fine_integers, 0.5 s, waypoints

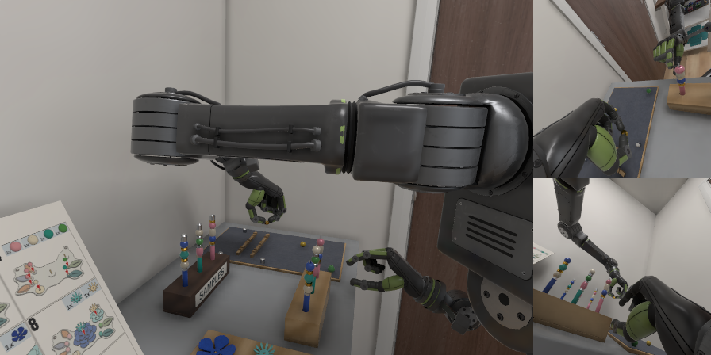R 315 137 60, 41 87 -26, 27 16 95, 15, tips 15 26 125, 15 68 125, 7 43 74, -10 40 66, -22 39 60. L 469 299 121, 0 1 -100, -28 96 1, 1, tips 18 -34 106, 19 -56 108, 6 -44 64, -10 -42 57, -22 -41 52. Base. Camera -271 478 404, 95 -23 -21, -22 -97 3
31530,13719,6009,7222,22615,18049,1479,1464,2576,12467,1524,6775,12549,663,4336,7401,-995,3981,6592,-2151,3929,5963,46862,29913,12128,4383,-31086,-84,138,1802,-3396,10640,1926,-5620,10800,645,-4447,6436,-1037,-4216,5721,-2174,-4117,5173,0,0,0

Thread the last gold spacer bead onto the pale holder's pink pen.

31548,13715,6011,7229,22615,18049,1462,1467,2568,12468,1514,6846,12603,659,4331,7404,-1001,3980,6599,-2128,3931,5970,39180,25159,15288,-1303,-31320,16,0,1827,-3724,10420,1980,-5218,10591,647,-4456,6438,-1056,-4241,5716,-2110,-4036,5226,-2,-2,0
